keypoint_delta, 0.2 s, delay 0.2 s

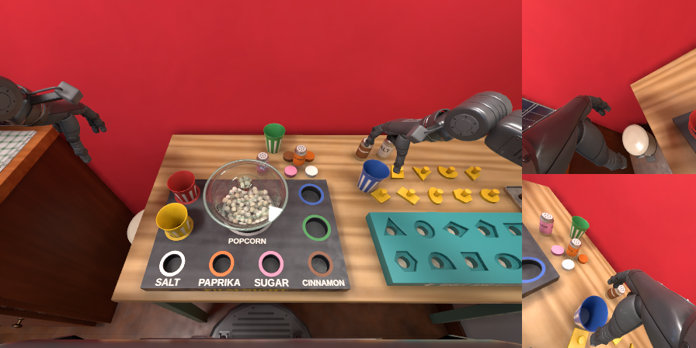R 334 443 418, 0 100 -1, -36 0 93, 94, tips 15 -8 124, 24 101 125, 6 102 126, -10 40 66, -21 39 59. L -399 363 384, 0 100 0, 17 0 -99, 86, tips 15 3 125, 24 -98 125, 6 -97 125, -10 -40 66, -21 -39 59. Base. Head 0 52. Camera 1472, 0 78 62, 100 0 0

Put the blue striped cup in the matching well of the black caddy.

R502529500498501506502500497t500500500m500500500r500500500l500500500 L500500500499500505501500496t500500500i500500500m500500500r500500500l500500500 E500500
